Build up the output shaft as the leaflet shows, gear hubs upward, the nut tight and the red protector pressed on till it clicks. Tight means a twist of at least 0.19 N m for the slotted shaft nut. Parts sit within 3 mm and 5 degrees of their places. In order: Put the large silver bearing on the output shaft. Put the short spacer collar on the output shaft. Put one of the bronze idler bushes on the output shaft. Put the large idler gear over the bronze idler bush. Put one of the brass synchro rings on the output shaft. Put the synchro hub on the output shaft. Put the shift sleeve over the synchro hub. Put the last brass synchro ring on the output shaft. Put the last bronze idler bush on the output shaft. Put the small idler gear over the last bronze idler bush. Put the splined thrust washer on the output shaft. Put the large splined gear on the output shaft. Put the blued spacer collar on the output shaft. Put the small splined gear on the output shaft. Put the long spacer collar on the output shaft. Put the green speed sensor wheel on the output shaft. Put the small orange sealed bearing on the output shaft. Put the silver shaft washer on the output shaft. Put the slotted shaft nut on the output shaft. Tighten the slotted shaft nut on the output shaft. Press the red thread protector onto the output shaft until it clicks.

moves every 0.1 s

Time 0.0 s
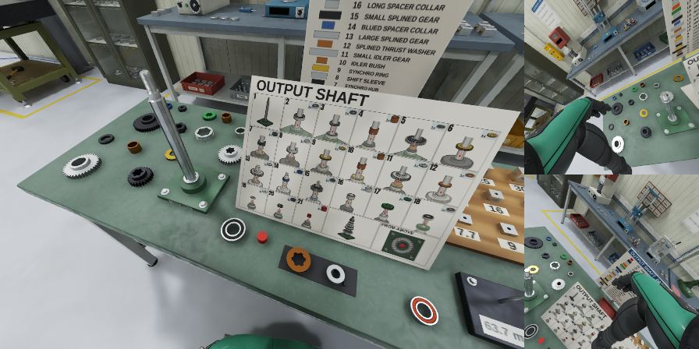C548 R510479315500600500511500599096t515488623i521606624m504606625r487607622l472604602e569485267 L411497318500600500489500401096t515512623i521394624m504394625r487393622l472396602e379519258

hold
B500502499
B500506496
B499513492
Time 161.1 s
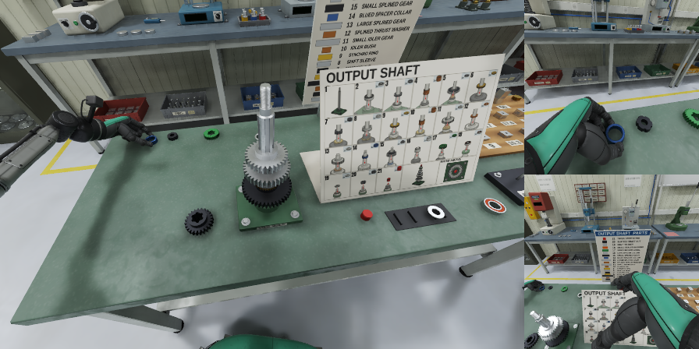C548 R575494318439579507511500599096t515488623i521606624m504606625r487607622l472604602e622519237 L402606385560579515524500403019t516479624i515432625m506456572r490460564l479461558e392560271

L500498500t500490498i501509498m500500497r500500497l501499497
L500490500m500500497r500500497
L502479499m500500497r500500497l500500498
L509467494500502500500m500500497r500500497l500500498
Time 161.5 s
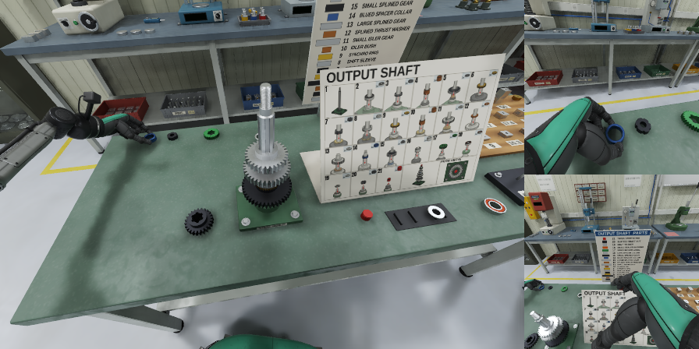C548 R575494318439579507511500599096t515488623i521606624m504606625r487607622l472604602e622519237 L402602385560579515524500403019t515479624i515432625m506456569r490460561l479460555e391559270

L519461487500505500500e483483487
L529462480500508500500t501488498i501511497m500500497r500499497l500499498
L537466476500510499500t501486497i501513496m500500497l500499498
L541468474500511499500t502484497i502515496
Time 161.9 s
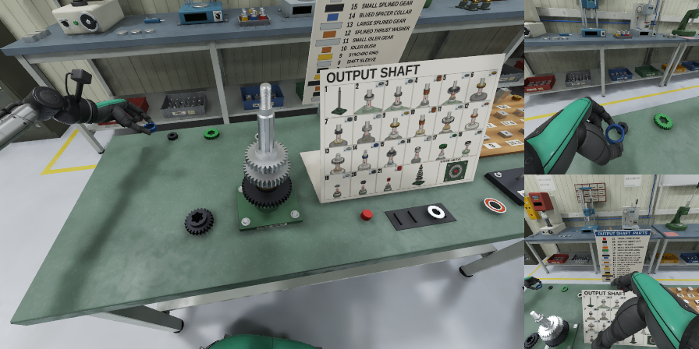C548 R575494318439579507511500599096t515488623i521606624m504606625r487607622l472604602e622519237 L413588378561579510515500401019t515479624i515432625m506456565r490459557l479459552e384553264

L542468473500511500500t502481495i503517495m500499498r500499499l500499499
L542468472500511500500t502479495i503519495
L542467472499511499500t502477494i503521493r499499499
L541468473499511499500i503522493r499499499
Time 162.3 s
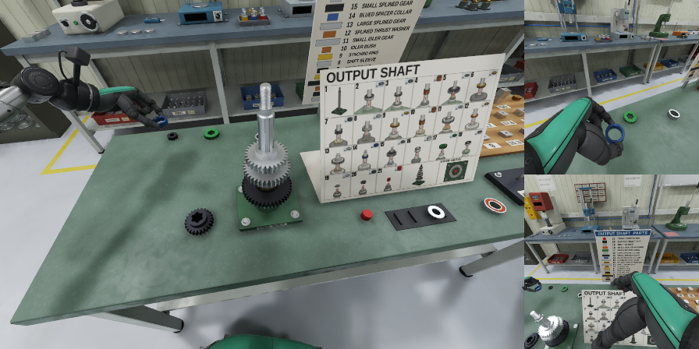C548 R575494318439579507511500599096t515488623i521606624m504606625r487607622l472604602e622519237 L430575366561579501501500400019t515478624i515432625m506455563r490458556l478459551e380548259

L541468474500511500500
L541468473500511500500r500499500
L542467473500511499500
L542467473499511499500e502495506
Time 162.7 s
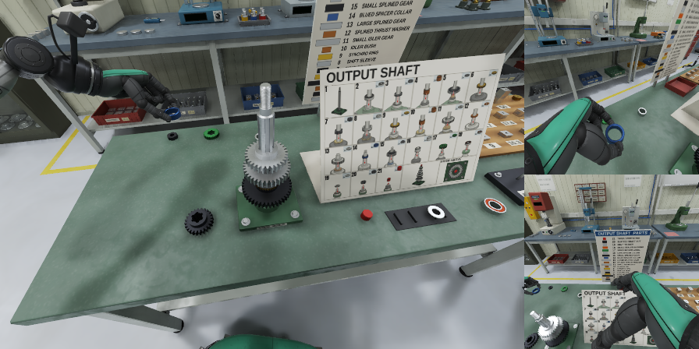C548 R575494318439579507511500599096t515488623i521606624m504606625r487607622l472604602e622519237 L446562355561579492486501401019t515478624i515432625m506455563r490457556l478458551e379546259

L542468473499511500500e504495510
L541468473500510500500
L541469473500510500500
L541468474500511499500
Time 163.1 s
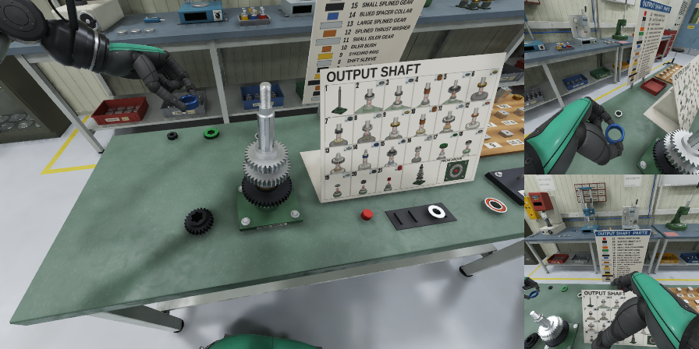C548 R575493318439579507511500599096t515488623i521606624m504606625r487607622l472604602e622519237 L463549344559579483472500404019t515478624i515432625m506455563r490457556l478458551e382544264

L542468474500511499500
L542468474500511500500
L541468473499510500500
L539469474499510500500
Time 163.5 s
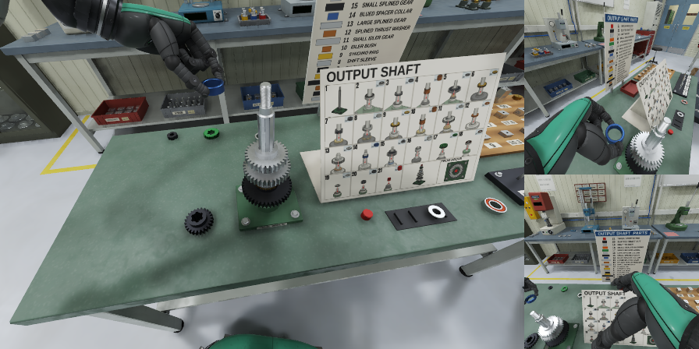C548 R575493318439579507511500599096t515488623i521606624m504606625r487607622l472604602e622519237 L480536333556579474458500409019t515478624i515432625m506455563r490457556l478458551e388543274

L536472476500509499500e519491522
L528478482500507499500
L519486488500505500500t501481496i503518495
L509493494t500488497i502512497r500499499
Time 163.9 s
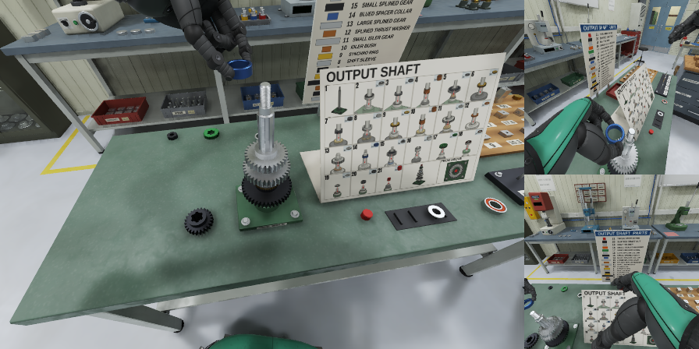C548 R575493318439579507511500599096t515488623i521606624m504606625r487607622l472604602e622519237 L492527325553579469449500414019t515478624i515432625m506455563r490457556l478458551e395540281

L503497498t500490498i502509498
L500499500500500499500
Lt501490498
Li501510498
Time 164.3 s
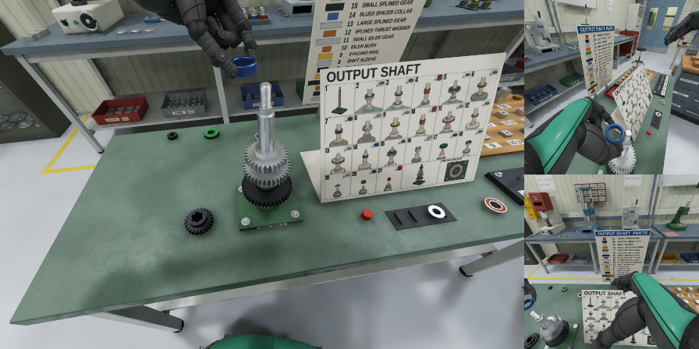C548 R575493318439579507511500599096t515488623i521606624m504606625r487607622l472604602e622519237 L493526324553579468448500414020t515478624i515431625m506455563r490456556l478458551e396540282

hold
hold
L508500495499500501500
L516502491
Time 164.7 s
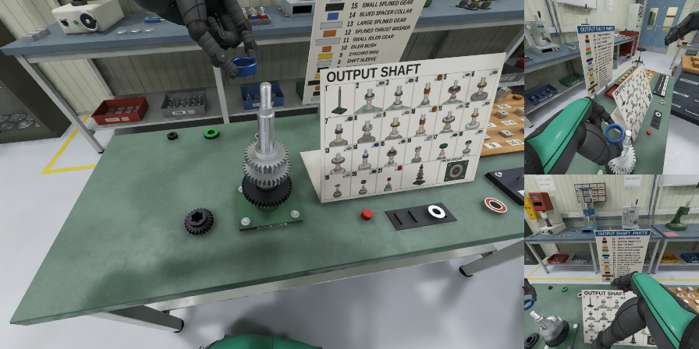C548 R575493318439579507511500599096t515488623i521606624m504606625r487607622l472604602e622519237 L494527324553579468448500414020t515478624i515431625m506455563r490456556l478458551e396540282

L520511489499500501500
L517521491
L510528495
L503528498
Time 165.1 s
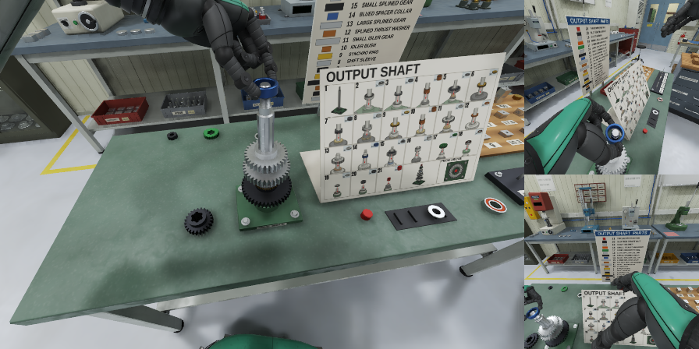C548 R575493318439579507511500599096t515488623i521606624m504606625r487607622l472604602e622519237 L500534320552579467448499414020t515478624i515431625m506455563r490456556l478458551e397543283

L499523499
L499515499
L500512500
L500513500
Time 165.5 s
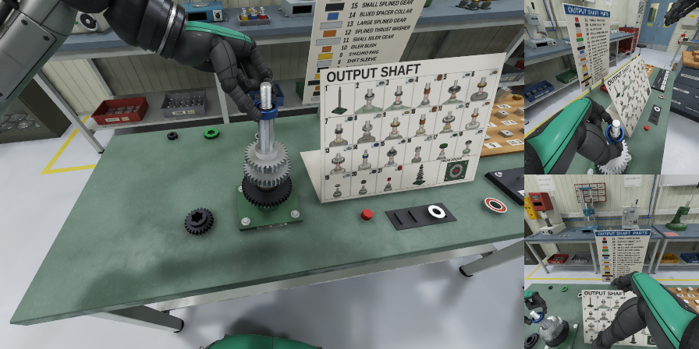C548 R575493318439579507511500599096t515488623i521606624m504606625r487607622l472604602e622519237 L500541320552579467448499414020t515478624i515431625m506455563r490456556l478458551e396546280

L500523500
L500531500e493508490
L500533500
L499527500
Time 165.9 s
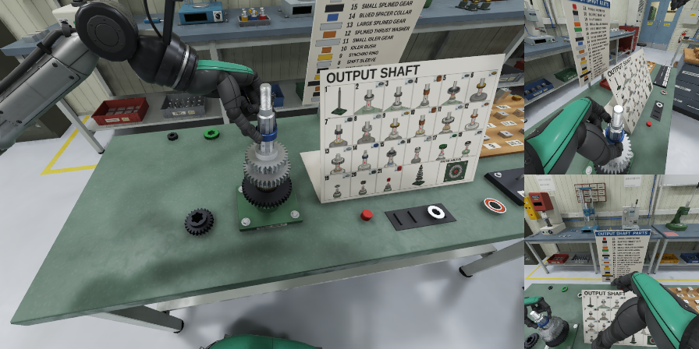C548 R575494318439579507511500599096t515488623i521606624m504606625r487607622l472604602e622519237 L500553320552579467448499414020t515478624i515431625m506455563r490456556l478458551e393550277

L500520499
L500513500
L500507500500500501500t502490499
hold
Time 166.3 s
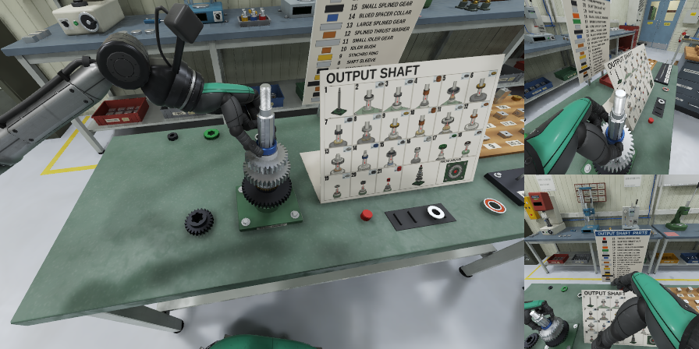C548 R575494318439579507511500599096t515488623i521606624m504606625r487607622l472604602e622519237 L500559320552579467448499414020t515478624i515431625m506455563r490456556l478458551e392552275

Lt502487498i502512497
Lt502485496i502514496
Lt501483496i502517496
Lt500491498i500508498
L500500499t499500500i500499500
L500499500t500501500i500499500
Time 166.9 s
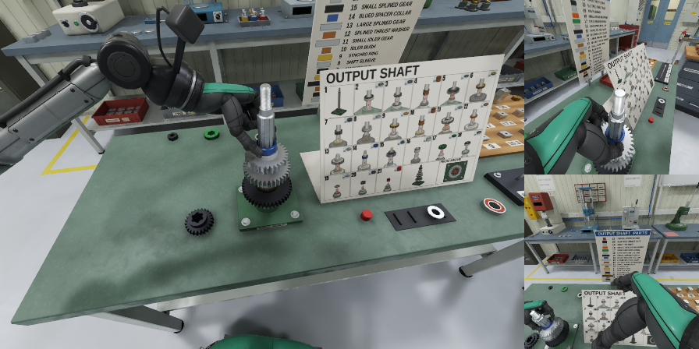C548 R575494318439579507511500599096t515488623i521606624m504606625r487607622l472604602e622519237 L500559320552579467448498414021t516479624i515430625m506455563r490456556l478458551e392552276

L500499500t500502500i500498500
Lt500502500i500498500
Lt500503500i500497500
L496498502t500507500i500491500m500501504r500502504l500500502
L490496506i500491500m500502507r500501503l500501503
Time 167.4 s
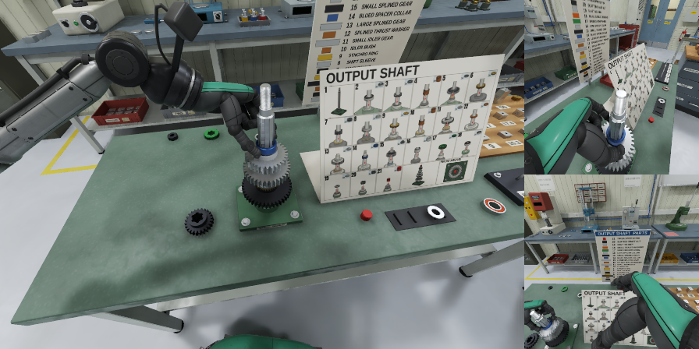C548 R575494318439579507511500599096t515488623i521606624m504606625r487607622l472604602e622519237 L499558321552579467448498414030t516485624i515423626m506456565r490458558l478459552e392552276

L479497511500501499500t500502500i500496500m500502507r500502507l501503504
L469499515501504499500t499503500i500496500m500500506r500501504l501502505
L464507515502509498500t499504500i500496500m500499504r500500504l500500503
L466519510503514497500t500506500i500494500m500499503r500500502l500500503
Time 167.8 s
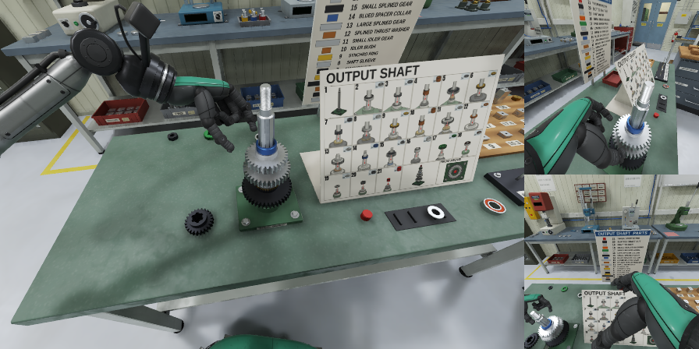C548 R575494318439579507511500599096t515488623i521606624m504606625r487607622l472604602e622519237 L487560326550579465441501419037t515489624i515417626m506457573r490459563l478461557e388551271

L469529504504517497500t500503500i500497500r500500502
L470534500504518497500t500503500i500497500
L470535495504518496500i500498500r500501501l501500501
L471534491504518496500r500501501
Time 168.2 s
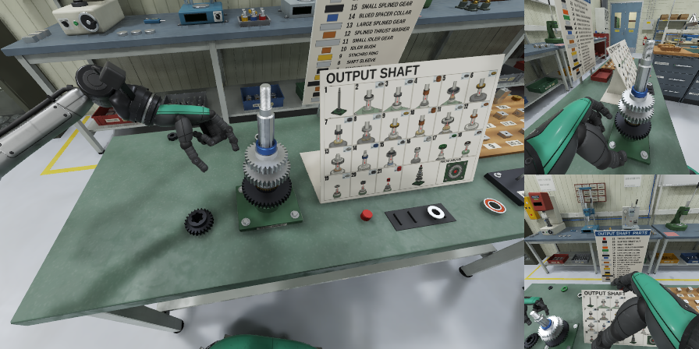C548 R575494318439579507511500599096t515488623i521606624m504606625r487607622l472604602e622519237 L475574325545578457424509436043t515493624i515413626m506456574r490459565l479461559e386556265

L472531487503519496500t500501500r500501501l500500501e495506490
L474526484502519496500
L476522482502519496500
L477519481502519496500
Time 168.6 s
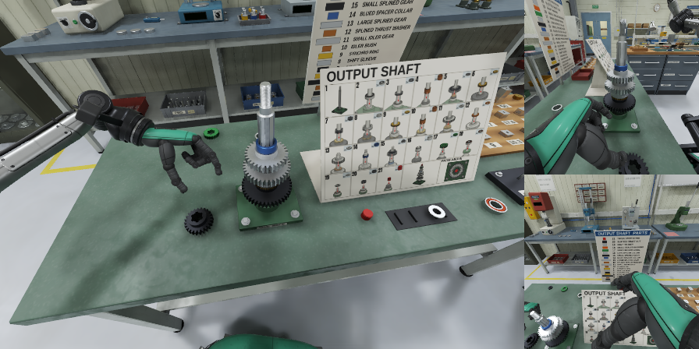C548 R575493318439579507511500599096t515488623i521606624m504606625r487607622l472604602e622519237 L464583318538578449411516458044t515494624i515413626m506456574r490460566l478461560e384557261

L479522481501517497500
L483527483501515498500
L488528488500511499500
L494524494500506499500
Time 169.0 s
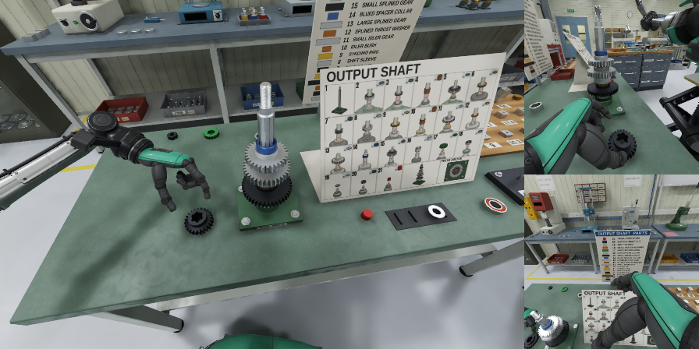C548 R575493318439579507511500599096t515488623i521606624m504606625r487607622l472604602e622519237 L457594312530577444405519475044t515494624i515413626m506456574r490460566l478461560e384560260

L498515498
L500507499
hold
hold
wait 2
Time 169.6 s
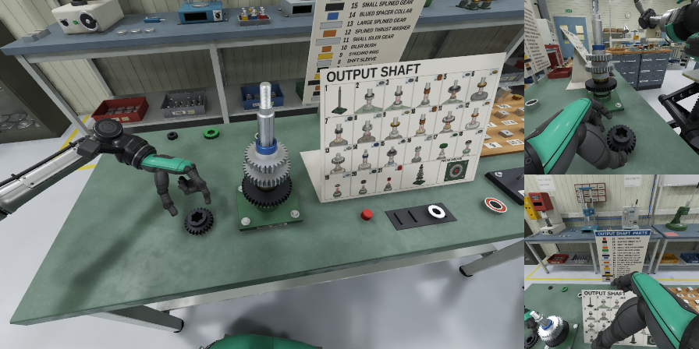C548 R575493318439579507511500599096t515488623i521606624m504606625r487607622l472604602e622519237 L457597312530577444405519476044t515494624i515413626m506456574r490460566l478461560e385562260

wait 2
L501502495t500502500i500497500
L502506490
L503511487t500502500
L503513488
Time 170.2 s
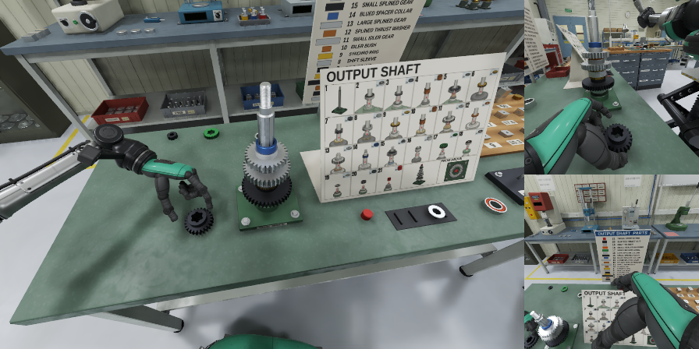C548 R575493318439579507511500599096t515488623i521606624m504606625r487607622l472604602e622519237 L458599309530577444405519476047t515495624i515410626m506456574r490460566l478461560e384562258

L502513493501500500500
L501511497
hold
L500503500
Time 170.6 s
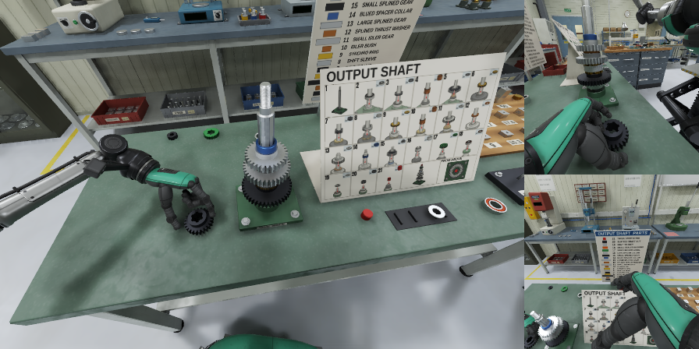C548 R575493318439579507511500599096t515488623i521606624m504606625r487607622l472604602e622519237 L458604307530578444405519476047t516496624i515410626m506456574r490460566l478461560e383562256

hold
L500501499t499495500i500504500
hold
Li500504500
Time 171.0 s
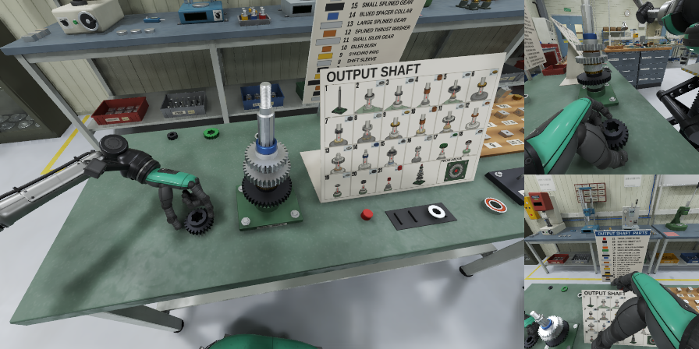C548 R575493318439579507511500599096t515488623i521606624m504606625r487607622l472604602e622519237 L458604307530578444405519476042t517492624i515414626m506456574r490460566l478461560e384562256

Lt498496500i500504500
Lt498496500i500504500
Li500504500
Lt499496500i500505500
Lt499496500
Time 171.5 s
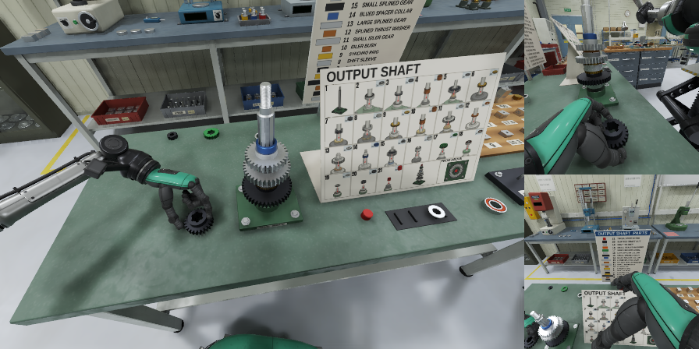C548 R575493318439579507511500599096t515488623i521606624m504606625r487607622l472604602e622519237 L458604307530578444405519476036t516489624i515418626m506456574r490460566l478461560e383562256

Li500499500
Lt499496500
hold
Lt499501500i500501500
Lt500489499i501513499m500500499r500500499l501500499
Lt501477495i502525495m500500497r500500497l501500497
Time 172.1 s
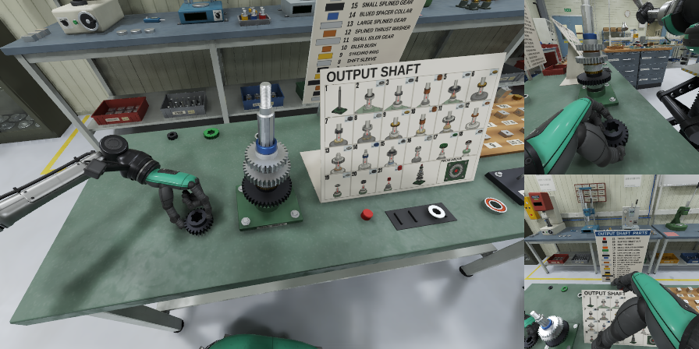C548 R575493318439579507511500599096t515488623i521606624m504606625r487607622l472604602e622519237 L458604307530578444405519476031t516484625i515420626m506456573r490460565l479461559e383562256

Lt502467491i503533491
Li503531492m500500497r500500497l501500497
Lt502466490i504533491m500500497r500500497l501500497
Lm500500497r500500497
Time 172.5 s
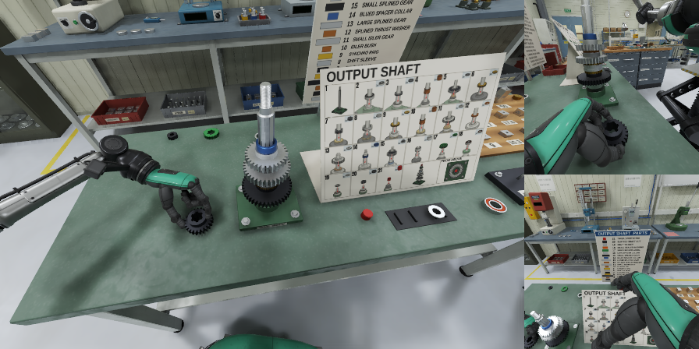C548 R575493318439579507511500599096t515488623i521606624m504606625r487607622l472604602e622519237 L458604307530578444405520476029t516483624i516421625m506456569r490460561l480461555e383562256

Lm500500497r500500497l500500498
Lt502467491m500500497r500499497l500500498
hold
Lm500500497l500499498
Lr499499498
L500499500
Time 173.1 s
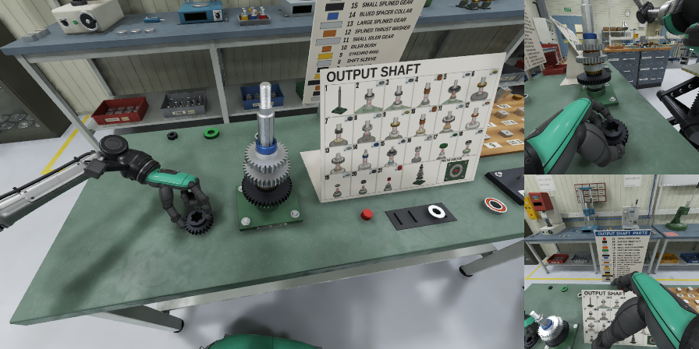C548 R575493318439579507511500599096t515488623i521606624m504606625r487607622l472604602e622519237 L458604307530578444405519476029t516483624i516421625m506456564r490459557l479460552e383562256

L500497500m500499499r500499499l500499499
L500494500
L500490500m500499499r500498499l500499500
L500485500
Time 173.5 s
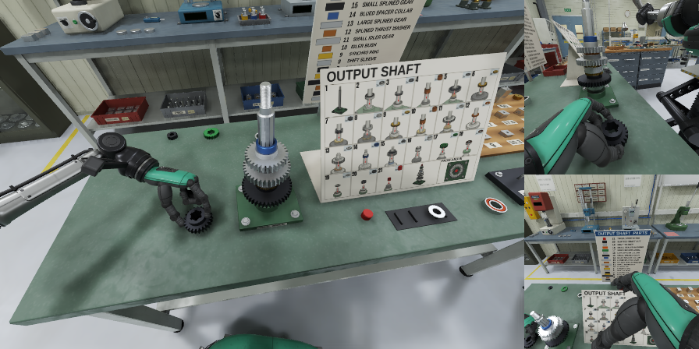C548 R575493318439579507511500599096t515488623i521606624m504606625r487607622l472604602e622519237 L458602307530578444405519476029t514483624i516421625m506455563r490458556l478459551e383562256

L501479501e497491502
L503473503500499500500
L507466507500495500500t505467491
L512462511500491499500
